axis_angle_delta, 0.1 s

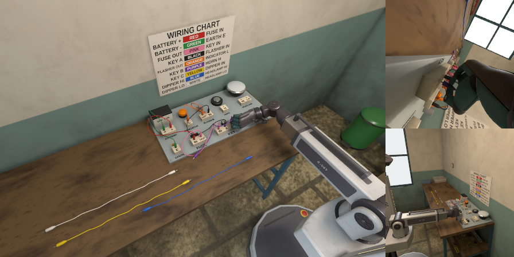R 684 204 63, 78 52 -34, -56 82 -5, 0, tips 16 38 105, 19 56 103, 7 33 70, -8 29 64, -17 31 57. Base. Camera 90 646 841, 61 -23 -76, -38 -92 -3

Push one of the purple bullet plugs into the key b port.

position: 0.0 0.1 -0.1; rotation: 0.92 0.14 0.36 0.1; thumb: 0.6 2.6 -2.2; index: 0.6 -2.2 -2.0; middle: 0.0 0.0 0.0; ring: -0.1 0.0 -0.1; little: 0.1 0.0 0.1
base: 0.0 0.0 0.0
